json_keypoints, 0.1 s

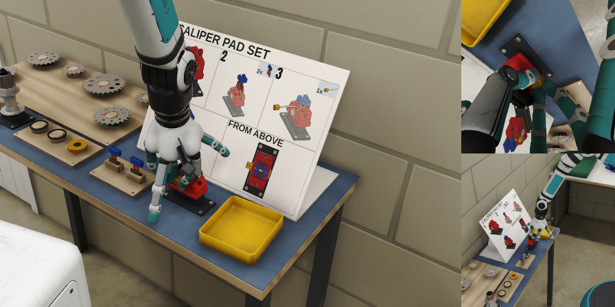R 640 59 74, 16 5 -99, 25 96 8, 8, tips 0 -12 146, 104 -34 137, 7 11 146, -6 11 146, -104 -34 137. Base. Camera -46 -294 662, 77 28 -57, 36 -93 3
{"arm": {"points": [621.3, 53.0, 192.8, 636.3, 44.8, 73.1, 643.5, 72.3, 75.5], "thumb": [0.0, -12.0, 146.1], "index": [103.9, -33.7, 136.6], "middle": [6.5, 10.6, 146.2], "ring": [-5.7, 10.8, 146.0], "little": [-103.9, -33.8, 136.5]}, "base": [0.0, 0.0, 0.000]}

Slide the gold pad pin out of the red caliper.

{"arm": {"points": [613.6, 55.0, 192.4, 628.1, 46.8, 72.8, 635.4, 74.0, 75.1], "thumb": [0.0, 13.6, 127.6], "index": [97.9, -31.7, 140.6], "middle": [-6.3, -10.4, 130.2], "ring": [6.1, -8.9, 130.6], "little": [-98.0, -31.9, 140.5]}}
